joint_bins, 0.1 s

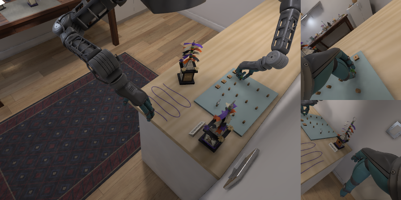R joints -24 56 23 122 76 -68 -26, 412 -385 1016, 1 0 -100, 78 63 0, 96, tips 15 -12 123, 21 106 124, 4 106 125, -13 107 122. L joints 68 56 -108 95 106 -76 -129, 342 294 839, 0 0 -100, 95 32 0, 7, tips 15 -35 125, 24 -57 125, 6 -56 126, -10 -40 66. Torso joints 451. Base. Camera 815 -533 1612, -55 28 -79, 43 90 1

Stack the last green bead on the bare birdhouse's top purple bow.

128 128 128 128 128 128 128 255 128 128 128 128 128 128 128 128 128 128 128 128 128 128 128 128 128 128 128 9 128 128 128 128 128 128 128 128 128 128 128 128 128 128 128 128
